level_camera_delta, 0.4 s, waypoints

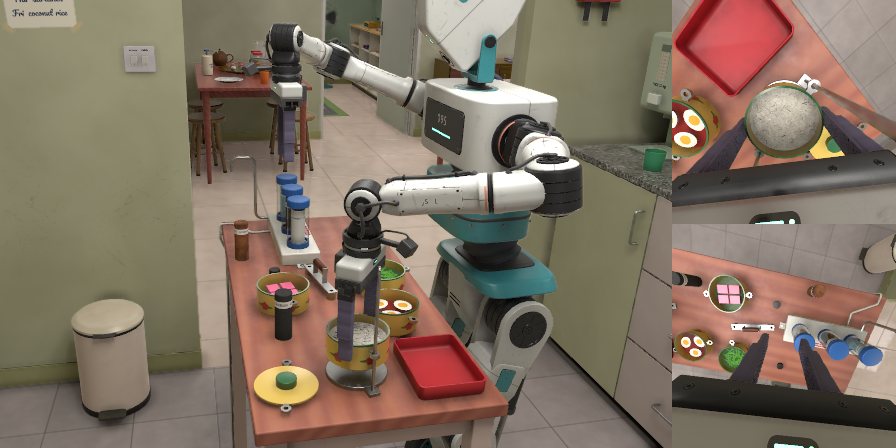R -105 386 1465, 0 100 0, -27 0 96, 50. L 57 604 1021, 0 100 1, -38 1 -92, 115. Base. Camera 682, 1 36 93, 100 -3 0

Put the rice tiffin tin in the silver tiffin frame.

R500500500 L500528501500500500513 B500500500
